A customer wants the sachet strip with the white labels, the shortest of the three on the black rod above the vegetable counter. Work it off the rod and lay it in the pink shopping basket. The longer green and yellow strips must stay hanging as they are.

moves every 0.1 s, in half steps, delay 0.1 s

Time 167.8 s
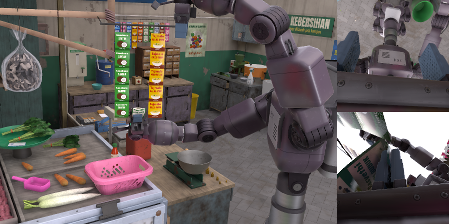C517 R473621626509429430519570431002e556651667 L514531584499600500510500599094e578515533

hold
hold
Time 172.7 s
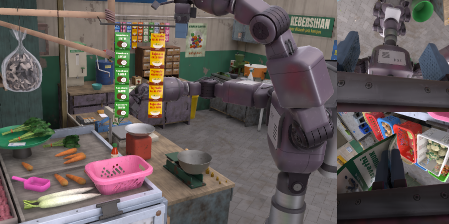C517 R449638657443567452561573529002e558607705 L514531584499600500510500599094e578515533

R496524501528508473500
R497524503526504471500
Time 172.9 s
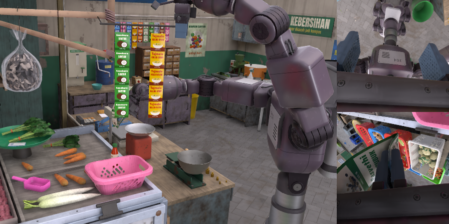C517 R448641657449576461569564534002e556603701 L514531584499600500510500599094e578515533

R499526502526500471500
R499526502526498471500
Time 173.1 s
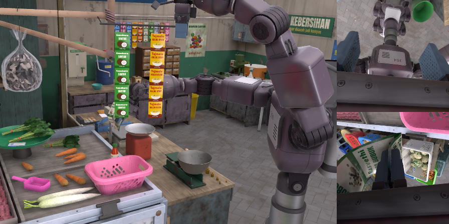C517 R448645657459586471577550540002e551600693 L514531584499600500510500599094e578515533

R500524502522498472500
R502516500518496479500
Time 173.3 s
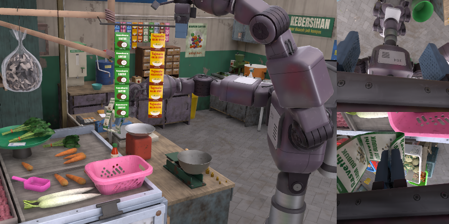C517 R448647658466591477580541544002e549600689 L514531584499600500510500599094e578515533

R502512500511498487500
R502504501506500492500
